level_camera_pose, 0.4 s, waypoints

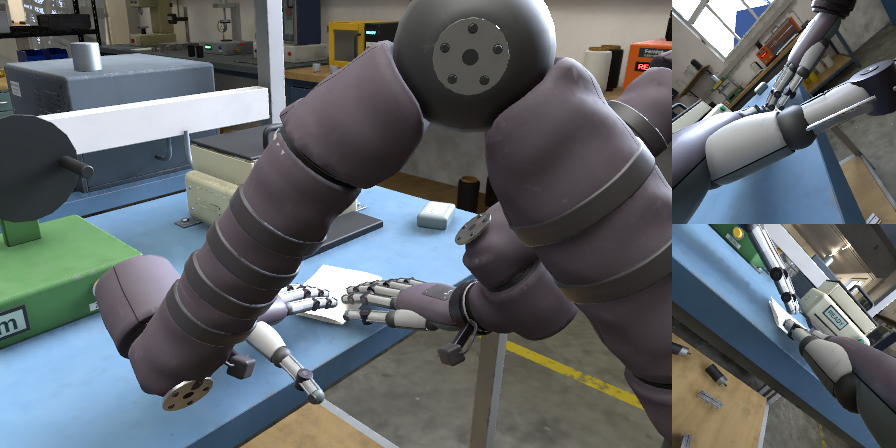R 94 472 666, -15 94 30, -65 -32 69, 31, tips 61 118 83, 27 159 110, 5 171 116, -18 161 111, -41 136 96. L -80 449 609, 11 95 30, -58 30 -76, 114, tips 138 6 31, 27 -159 110, 4 -171 116, -18 -161 111, -41 -134 99. Camera 1300, 0 37 93, 100 0 0
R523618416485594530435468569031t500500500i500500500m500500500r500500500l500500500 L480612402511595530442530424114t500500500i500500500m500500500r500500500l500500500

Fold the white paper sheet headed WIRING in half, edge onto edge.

R524619416487595528435470570017i500496504m500494506l500500501 L482618405511595530442531425114l499498497
